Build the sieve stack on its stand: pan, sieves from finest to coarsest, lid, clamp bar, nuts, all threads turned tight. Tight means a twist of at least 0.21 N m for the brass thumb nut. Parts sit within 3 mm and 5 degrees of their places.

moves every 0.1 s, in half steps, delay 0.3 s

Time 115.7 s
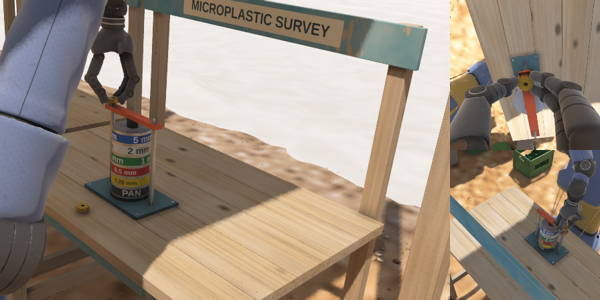C521 R433600591500600500589500545020t500477677i515518677m485521678e452482477

R496502505500618500500
R498502504500614500500
R498502504500614500500
R498502504500614500500
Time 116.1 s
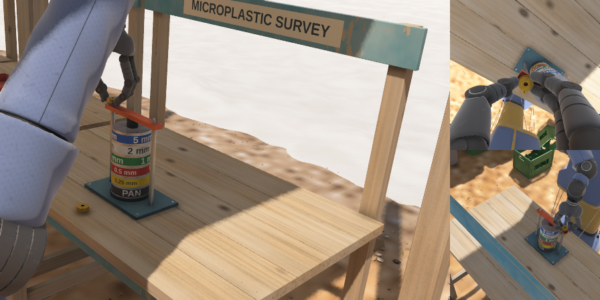C521 R434600592500600500589500454020t500477677i515518677m485522678e465490482

R498500504500612500500m500487495
R499502503500612500500
R499502503500608500500
R498500501500606500500e526534521
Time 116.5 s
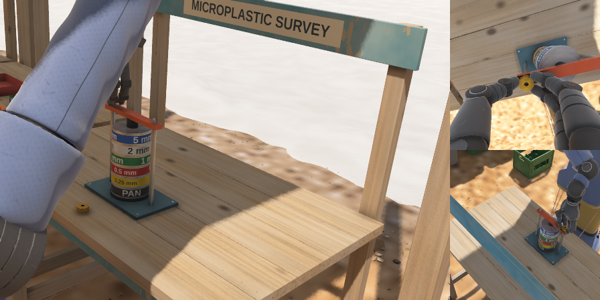C521 R434600592500600500527500404020t500478676i515519678m485523678e474498487

R497500502500606500500
R497500502500608500500
R498500501500604500500
R497500502500602500500e521530517
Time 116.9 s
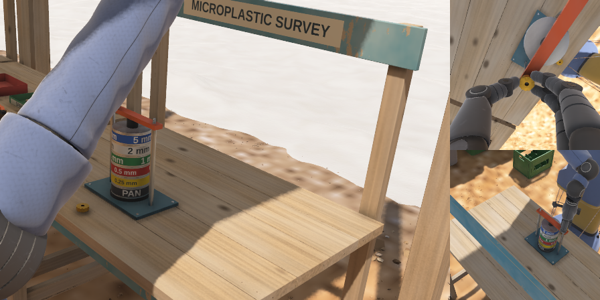C521 R435601591500600500461500408020t500479676i515520678m485523678e479503490

R497500502500598500500
R497500502500592500500e511516509
R497500502500588500500e500500500
R497500502501588497500
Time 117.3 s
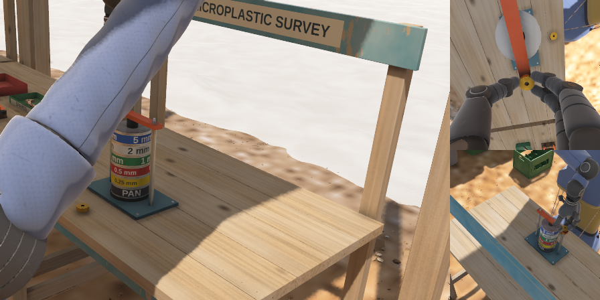C521 R435601591500600500409500459020t500479676i515520678m485523678e484509493

R497500502502588499500e506510506
R498500504500588500500e502500499
R498500504500588500500
R498500504502588499500e509510506
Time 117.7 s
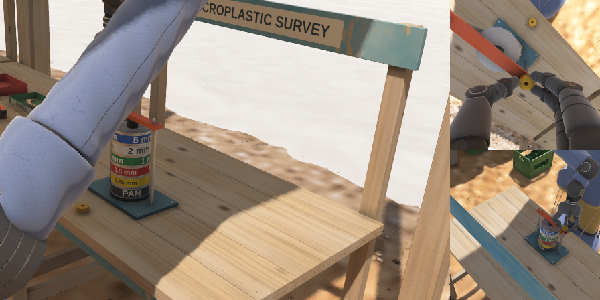C521 R434601590500600500404500530020t500478677i515519678m485521677e485511494

R498500504502588499500e502498499
R497500502502588499500e502500499
R498500501500586500500e504504499
R498500501500580500500e494488492
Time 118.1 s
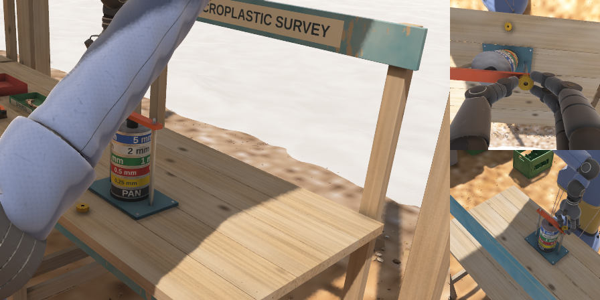C521 R434601590500600500440500580020t500477677i515519677m485520677e484510494

R498500501500564500500e486474486
R498500501502534499500
hold
hold
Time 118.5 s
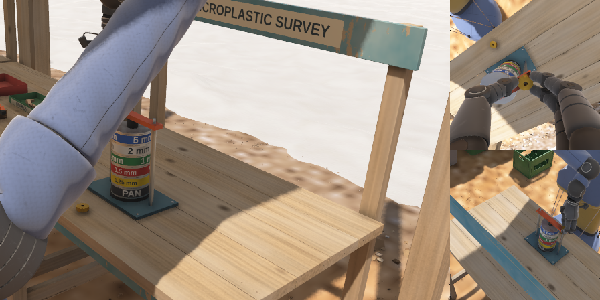C521 R434601590500600500494500600020t500476677i515518677m485520677e482507492

R500498500t500509497i500495498m500491497e499496496
R500498500500496500500t500504499i500498499m500496499e494490492
R500496500500472500500t500499500i500501500m500501500e491484490
R501496502500444500500t500498500i500502500m500502500
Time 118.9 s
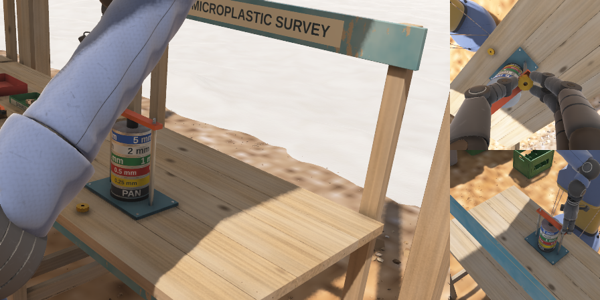C521 R434601591501600500503500600020t500476677i515518677m485520677e481506491

R501498502500418500500t500497500i500503500m500503500e484478487
R501498502500400500500t500497500i500504500m500504500
R498496501502394499500t500497499i500506500m500504500e473470482
R498498501500394500500i500506500
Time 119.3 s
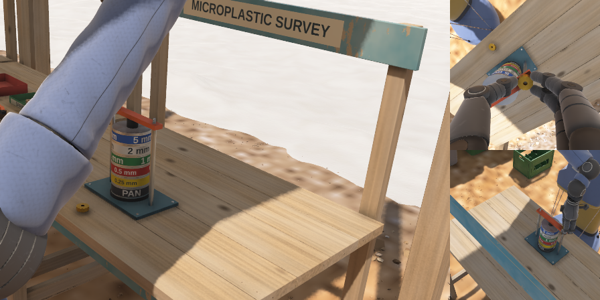C521 R434601591500600500476500597025t500474677i515520678m485522677e478501489

R498498501500392500500m500503501e467472484
R499498503500390500500i500502500
R497498502500388500500e464472483
R497498502500388500500
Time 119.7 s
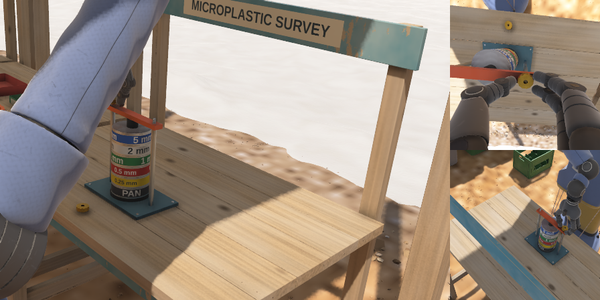C521 R435600591500600500421500561032t500471677i515526678m485525677e472496486

R496500501500386500500e459474482
R497500499501384502500
R496498501501382502500
R496498501500382500500e452476486
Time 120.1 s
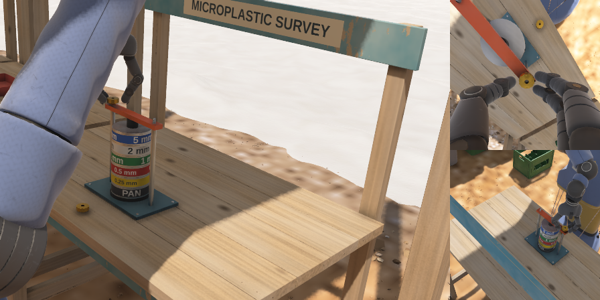C521 R435600592500600500401500485034t500470676i515528678m485527678e464489482

R496500501502382499500
R496498501500384500500
R496498501501382502500e453484491
R496498501501380502500
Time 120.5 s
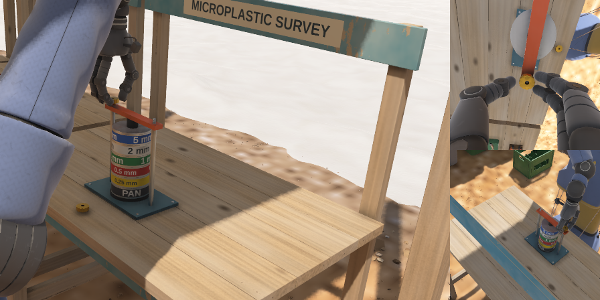C521 R434600592500600499455500411034t500470676i515528678m485527678e450482477

R496498498500388500500
R496498498500404500500
R494500499501412502500e481500501
R496500498501414502500e503502501
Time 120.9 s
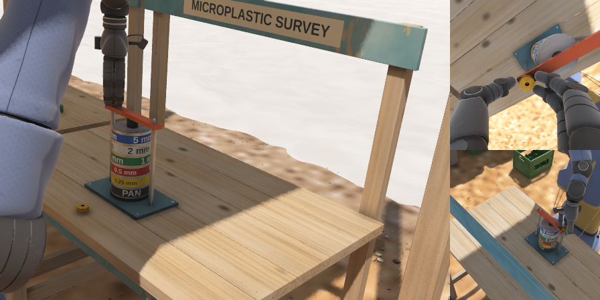C521 R434600592500600500528500404034t500470676i515528678m485527678e441479475

R499500498500416500500e511504505
R496498498500416500500e506502506
R494500499500416500500e505504504
R496500498500416500500e503504505
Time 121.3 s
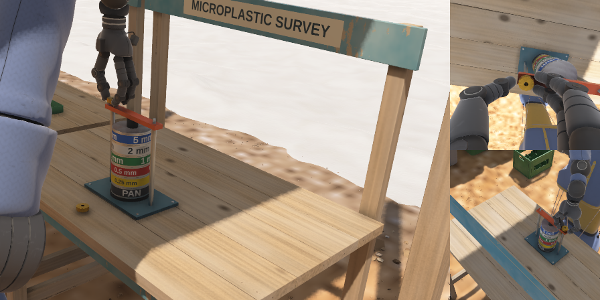C521 R434600592500600500586500449034t500470676i515528678m485527678e436478474

R497498499500418500500t500503500i500497500m500496500e506504506
R497498499500420500500t500504500i500496500m500495500e513504505
R497500499500430500500m500495500e523506506
R499500498500458500500t500504500i500496500m500495500
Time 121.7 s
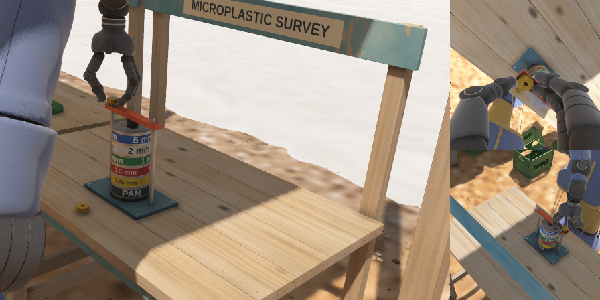C521 R434601591500600500600500507034t500471676i515528678m485527678e435478474

R499498498500484500500t500499500i500496500m500495500
Ri500496500m500495500
Ri500496500m500499500
Ri500496500
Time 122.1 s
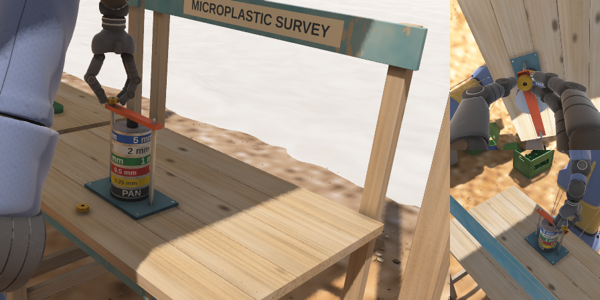C521 R434601591500600500589500546026t500474677i515523678m485522678e437478474

Ri500496500
Ri500496500
Rt500504499i500498499m500496499
R494500499t500507498i500496498m500493498
hold
Rt500507498i500495498m500493498
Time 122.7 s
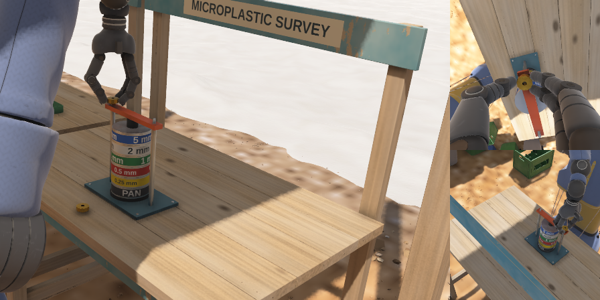C521 R434601591500600500589500546023t500474676i515519678m485519678e437478474

Rt500507498i500493498m500492497
Rt500508498m500491497
Rt500509497i500492497
R496500501500516500500m500491497e531510510
R496498501500542500500e566520516
R496498501500572500500e582528522
R494498502500596500500
R494498502500610500500
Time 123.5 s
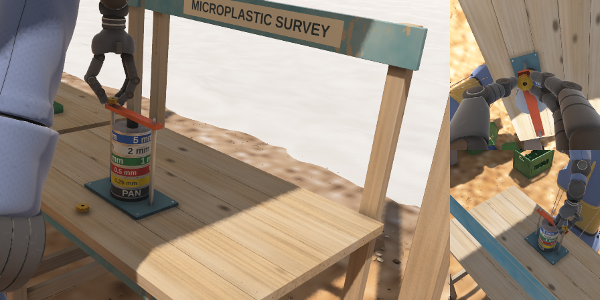C521 R434601591500600500590500543021t500475676i515518677m485519678e439478474

R495498503500616500500
R495498503499616498500
R495498503499616498500m500489496
R496498505500616500500
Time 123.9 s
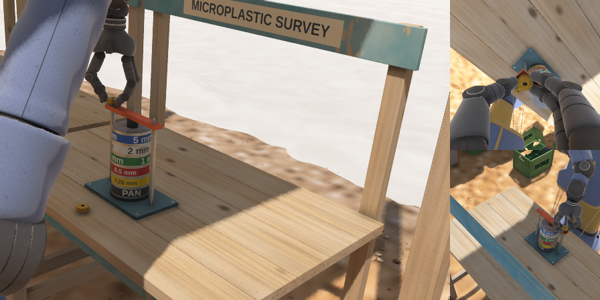C521 R434601591500600500598500481021t500475676i515518677m485519678e453483477

R496498505502618499500
R498498504500616500500t500507498i500491497
R496498505500614500500m500488496e540536524
R498498504500610500500i500490497e527526518
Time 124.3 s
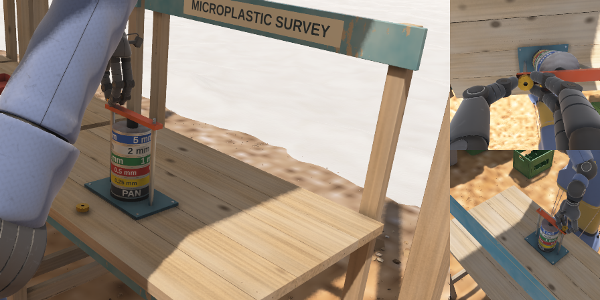C521 R434601591500600500543500410021t500476675i515519677m485520678e466491483

R498496504501600497500
R498498504502592499500
R498498504500598500500e532532519
R498498504500606500500
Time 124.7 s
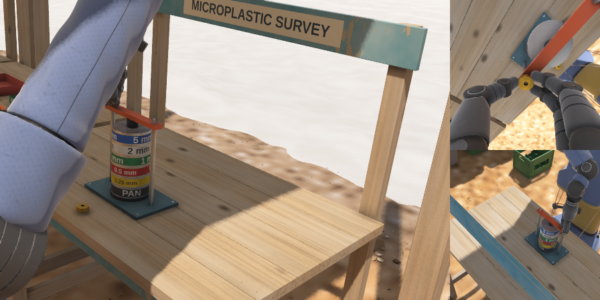C521 R434601591500600500466500406021t500477676i515520678m485520678e472496486

R498498504500608500500
R499498503502608499500
R499496503502606499500e524532518
R499498503500608500500
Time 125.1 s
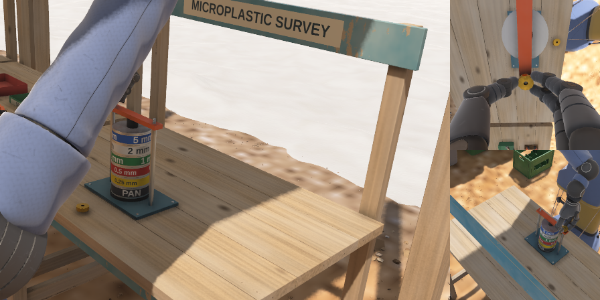C521 R434601591500600500413500451021t500476676i515520678m485519678e479503490

R499498503500604500500
R499498503500598500500e518528517
R498498501499592498500e502504503
R498498501499590498500e499498498
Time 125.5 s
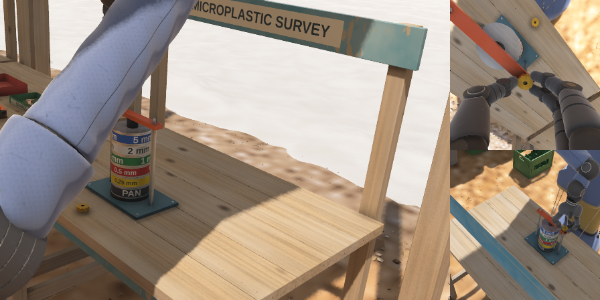C521 R434601591500600500403500525021t500475676i515519678m485519678e484510493

R498496501502590499500
R500498500500588500500e507506500
R499498498500582500500t500510497i500493498m500492497e488480489
R497496499500568500500e475464481
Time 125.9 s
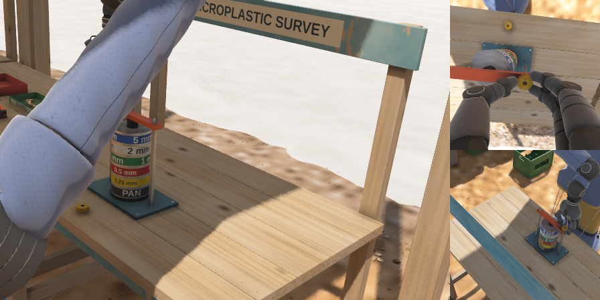C521 R434601591500600500439500579021t500474676i515518677m485518678e484511494

R499496498502540499500
Rt500508497i500495498m500493497
Rt500506498m500493498
R497498499500500500500
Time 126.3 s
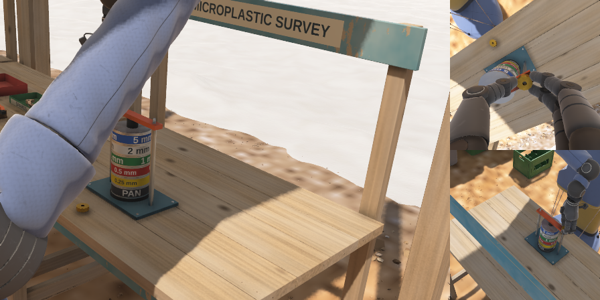C521 R434601591500600500483500599021t500474676i515518678m485518678e481506492

Rt500505498i500496498m500495498
R497496499t500502500i500499500m500498500e493492497
R497494499500494500500t500499500i500501500m500501500e488484493
R497494499500470500500t500498500i500502500m500502500e486482490
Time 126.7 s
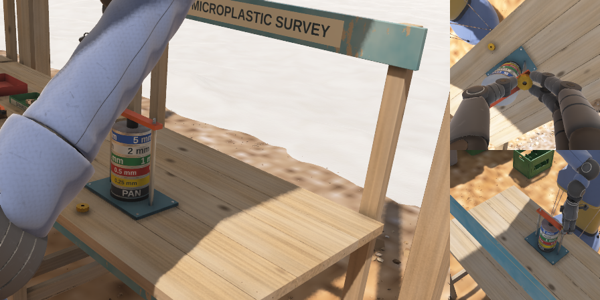C521 R434601591500600500490500599021t500474676i515518678m485518678e481506491

R499494498500442500500t500497500i500503500m500503500
R497496499500418500500t500496500i500504500m500504500
R498498501500402500500t500497500e476474485
R498500501500396500500t500501500i500505500m500506500
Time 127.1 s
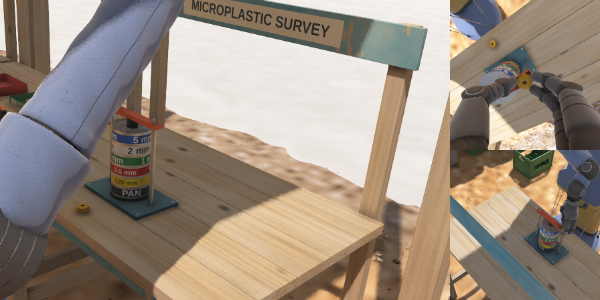C521 R434601591500600500475500597025t500472676i515521678m485520678e479502489

R498498501502392499500t500502500
R498498501502392499500e467472484
R498498501500390500500i500502500
R496498501500390500500
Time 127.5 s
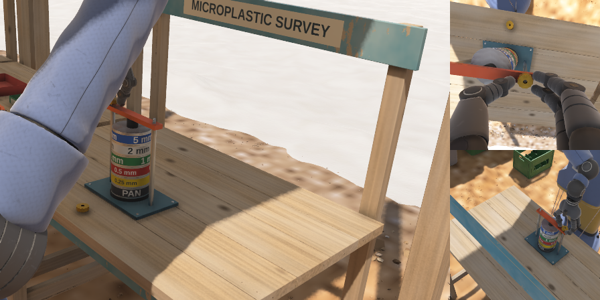C521 R434600591500600500413500550032t500471676i515526678m485526678e472495485

R498500501500388500500e460474484
R497500502500386500500
R496498501500384500500
R496498501503384501500e458476485
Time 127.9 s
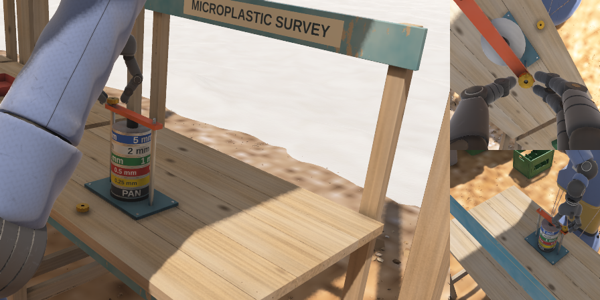C521 R434600591500600500402500481033t500471676i515527678m485527679e465490482

R496498501501386502500
R496498501500384500500
R496500501500386500500
R496500501501386502500
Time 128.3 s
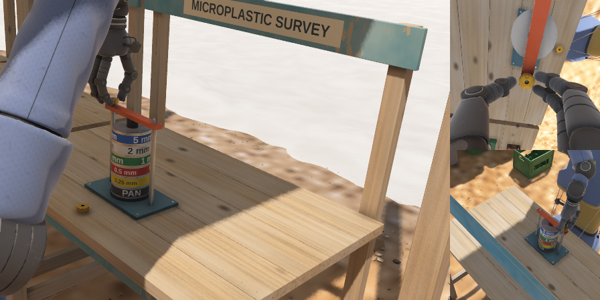C521 R434600592500600500448500414033t500471676i515528678m485527679e454484478

R496498498501386502500e453486491
R496498498502392499500
R496496498502404499500
R496498498501410502500e497502502
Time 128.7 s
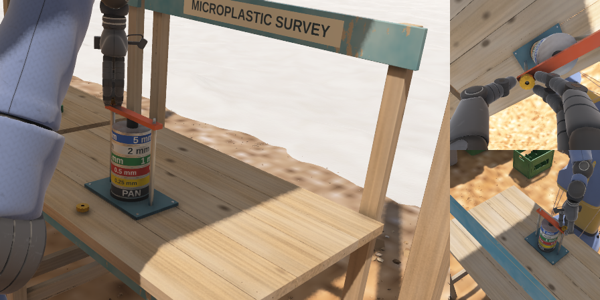C521 R434600592500600499528499404033t500471676i515528678m485527679e444480476

R499500498499412503500e508504504
R497500499500412500500t500499500e509504506
R494500499500412500500e508504504
R496500498500412500500e511504505
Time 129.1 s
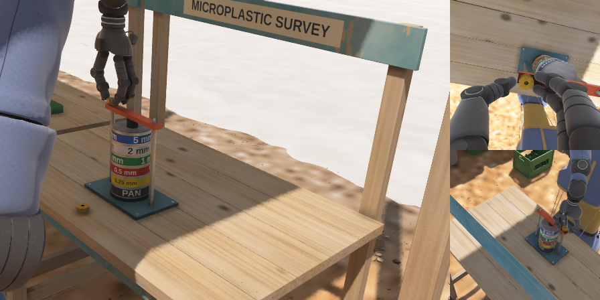C521 R434600591500600500588500453033t500471676i515528678m485527679e435478474

R498500497500414500500t500503500i500496500m500496500e508504504
R496498498500420500500t500505500i500495500m500494500e513504505
R497500499500428500500i500495500e522506507
R498500501500454500500t500505500i500495500m500494500
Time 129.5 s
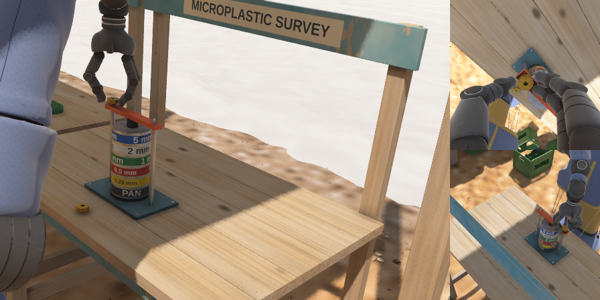C521 R434600591500600500600500506034t500471676i515528678m485527679e435478474

R497500499t500500501i500495500m500499499e514506507
Rt500500499i500495500
Rt500500499i500495500m500500499
Rt500504499i500499500m500497500
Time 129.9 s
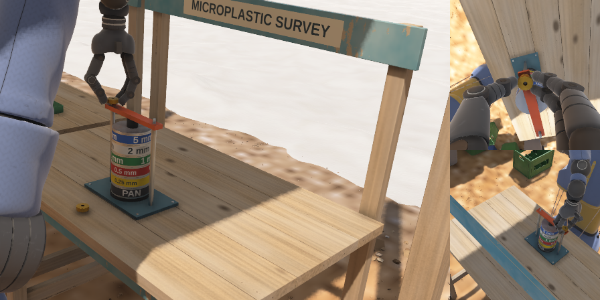C521 R433600591500600500588500547024t500475677i515521678m485522679e437478474

Rt500509498i500497498m500494499
R497498499500502500500t500508498
R497498499500524500500t500508498i500495498m500494498e538512510
R497498502500554500500t500508498i500494498m500493498e573522519
R498498501500584500500t500509497i500493498m500492497e578528522
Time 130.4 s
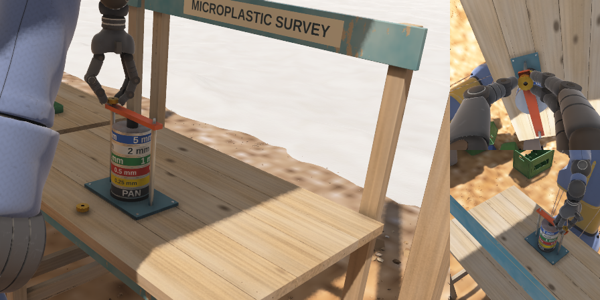C521 R433601591500600500589500546022t500476677i515520678m485522678e438478474

R497498502499604498500t500510496m500491497
R497498502499614498500t500512496i500492497m500491497
R497498502501614497500m500490497
R498498501502616499500
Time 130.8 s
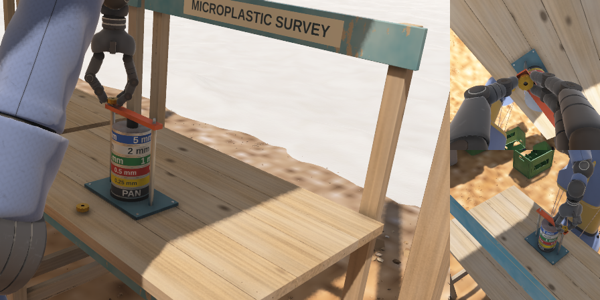C521 R434601591500600500600500493021t500476677i515519678m485521678e451482477

R497498502500616500500
R497498502500614500500
R497498502499614498500
R498498501500614500500
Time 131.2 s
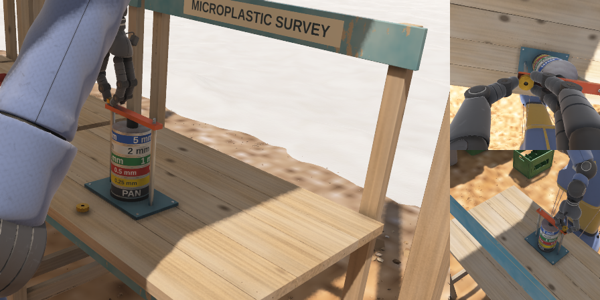C521 R434601591500600501570500428021t500477676i515519678m485522678e459486479

R498498501500612500500e540536524
R498498501500604500500e524524518
R497496502499594498500
R497496502500592500500
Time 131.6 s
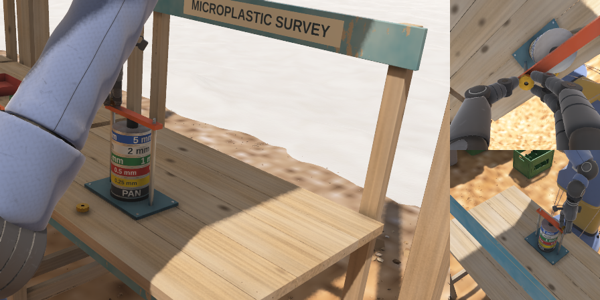C521 R434601591500600500495500400021t500477676i515520678m485522678e469494484

R497498502500598500500
R497498502500602500500e528532520
R497498502499604498500i500489496m500488496
R497496502500604500500
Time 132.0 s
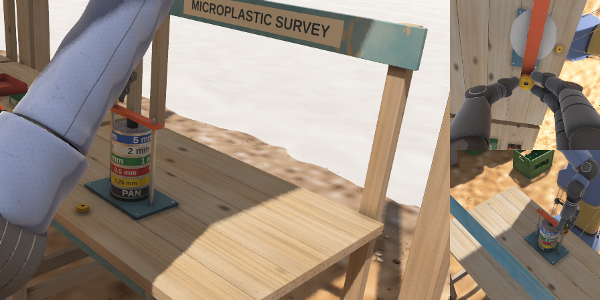C521 R435601591500600500431500427021t500478676i515520678m485522678e475499487

R497498502500604500500
R497496502502604499500e521530517
R495496503499600498500
R497496502500594500500e513522513
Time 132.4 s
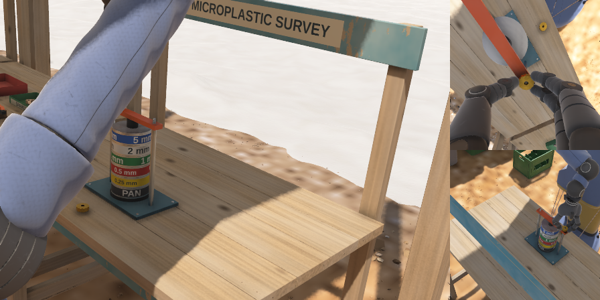C521 R435601591500600500400500494021t500477676i515520678m485521678e481505491

R497498502500592500500e503504501
R497496502502588499500i500491497m500491497e499498498
R497496502502588499500
R497498502500584500500e499498498
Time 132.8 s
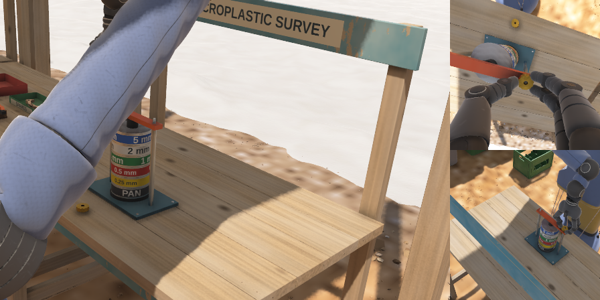C521 R434601590500600500426500567020t500477677i515519678m485520678e485510493

R497498502500578500500e478470486
R497496502502558499500e475464481
R498496501502530499500
hold
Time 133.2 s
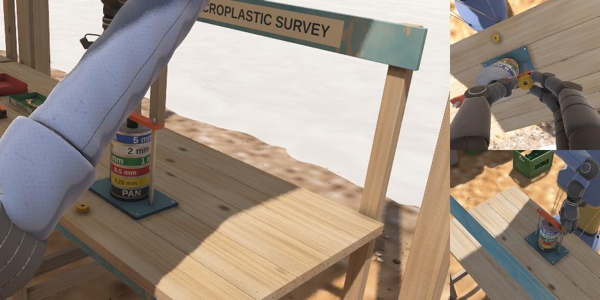C521 R434601591500600500471500596021t500476677i515519678m485520678e485510494

hold
Rt500510497i500493498m500494498e498494497
R498494501500494500500t500504499i500497499m500498499e493486493
R498492501500472500500t500499500i500501500m500501500e488482489
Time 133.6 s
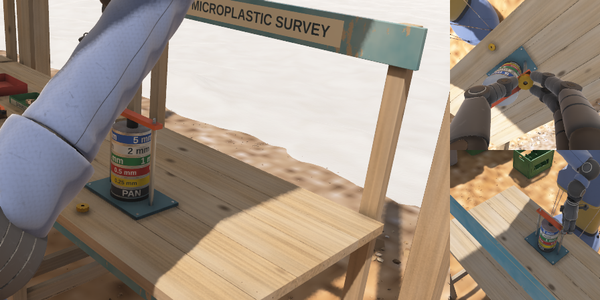C521 R434601591501600500491500600021t500476677i515519678m485520678e481505491

R499492503500444500500t500498500i500502500m500502500e485482488
R499494503500418500500t500497500i500503500m500503500e481478486
R498496501500400500500t500496499i500503499m500505500
R498498501500394500500t500496499i500506499m500505500e474474483
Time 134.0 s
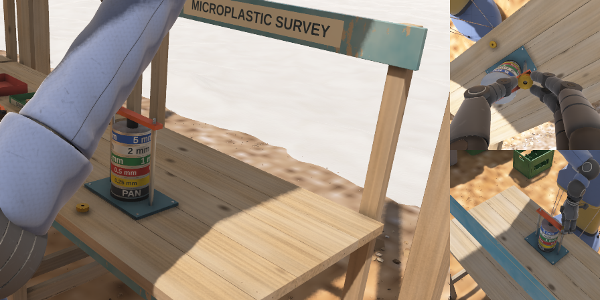C521 R434600591500600500472500596024t500474677i515521678m485521678e478502489

R498500501500392500500t500498500m500504500
R498500501500392500500i500504500e466472482
R497498502500390500500t500501500
R497496502502390499500m500501500
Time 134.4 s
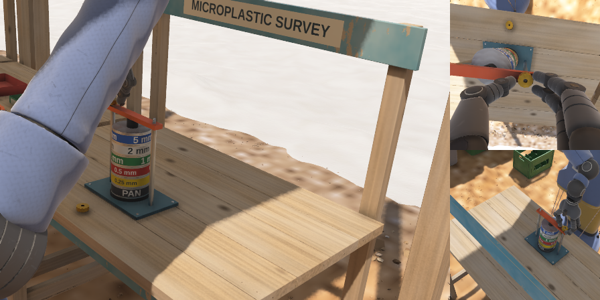C521 R435600591500600500414500552034t500470677i515526677m485526678e471495485

R497498502501386502500e464472483
R498500501501386502500
R497498499500386500500
R496500501502384499500
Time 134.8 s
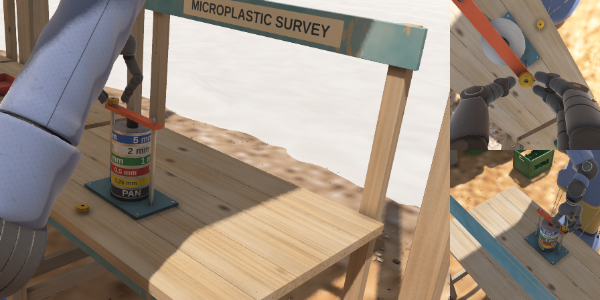C521 R435600592500600500404500473034t500471677i515528677m485527678e462489481

R494498502500384500500e452478486
R496498501500384500500
R494498499500386500500
R496500498501386502500
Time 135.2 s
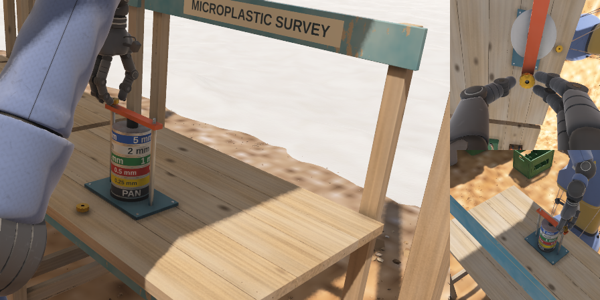C521 R434600592500600500456500410034t500471677i515528677m485528678e452483478

R497498499501384502500e453488491
R497498499501390502500
R494498499500402500500
R496500498500410500500e489500502
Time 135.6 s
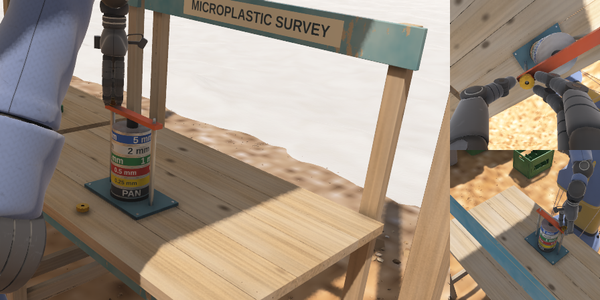C521 R434600592500600500537500407034t500471677i515528677m485528678e441479475

R496500498500414500500e509504503
R497500499501412502500e512504504
R497500499500412500500e505502504
R496500498500412500500e503502505
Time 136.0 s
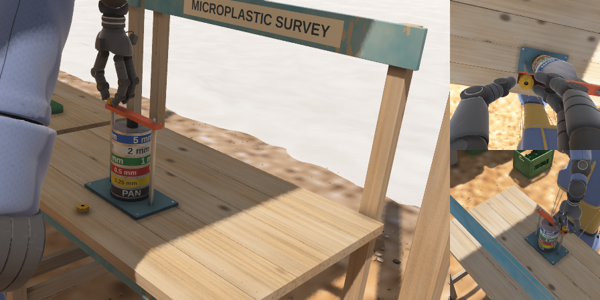C521 R434600592500600500587500451034t500471677i515528677m485528678e435478474

R496500498500412500500t500502500i500499501m500497500e506504506
R498500497500418500500t500505500i500496501m500495500e513506505
R497500499500428500500e523506506
R497500499500454500500t500505500i500495500m500495500
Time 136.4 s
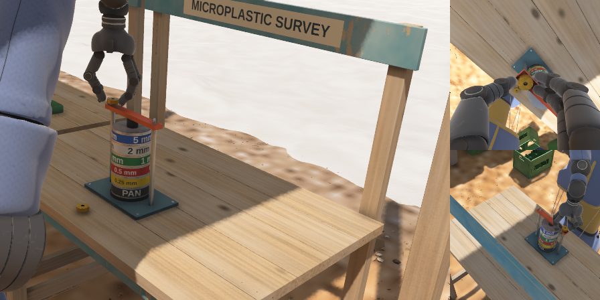C521 R434600591500600500599500513034t500471677i515528678m485527678e435478474

R497500499500480500500t500500499i500494500m500495500
Rt500500499i500494500m500495500
Ri500494500m500500499
Ri500494499m500500499
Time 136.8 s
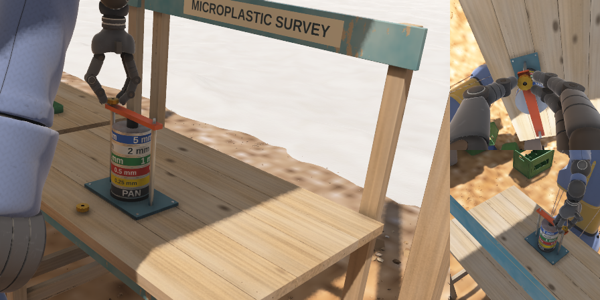C521 R434600591500600500588500547026t500474677i515523678m485523678e437478474

Rt500499500i500499499m500499499
Rt500504499i500497499m500495499
Rt500506498i500496498m500493498
Rm500494499e514506507
R497498499500522500500t500506498i500495498e541512511
R497498502500550500500t500507498i500494498m500493498e573522519
